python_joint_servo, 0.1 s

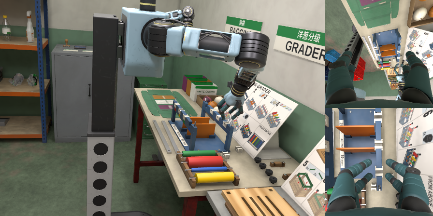R joints 93 30 -118 99 101 -41 59, 452 -18 163, 1 41 -91, 100 1 2, 29, tips 19 -23 131, 19 23 131, -19 23 131, -19 -23 131. L joints 139 101 -123 115 -67 104 11, 334 370 360, -8 -39 -92, 98 -21 0, 112, tips 19 66 131, 19 -66 131, -19 -66 131, -19 66 131. Torso joints 815. Base. Camera -126 -1148 620, 22 91 -35, 98 -20 10
right.servo_j([1.624, 0.524, -2.067, 1.721, 1.766, -0.708, 1.036])
right.gripper.move(0.029)
right.move_thumb(0.019, -0.023, 0.131)
right.move_index(0.019, 0.023, 0.131)
right.move_middle(-0.019, 0.023, 0.131)
right.move_ring(-0.019, -0.023, 0.131)
left.servo_j([2.426, 1.760, -2.141, 2.012, -1.171, 1.818, 0.200])
left.gripper.move(0.112)
left.move_thumb(0.019, 0.066, 0.131)
left.move_index(0.019, -0.066, 0.131)
left.move_middle(-0.019, -0.066, 0.131)
left.move_ring(-0.019, 0.066, 0.131)
torso.move(0.815)
base.move(0.000, 0.000, 0.000)

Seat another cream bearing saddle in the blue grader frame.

right.servo_j([1.607, 0.689, -1.997, 1.755, 1.910, -0.785, 0.861])
right.gripper.move(0.030)
left.servo_j([2.426, 1.759, -2.141, 2.013, -1.170, 1.817, 0.202])
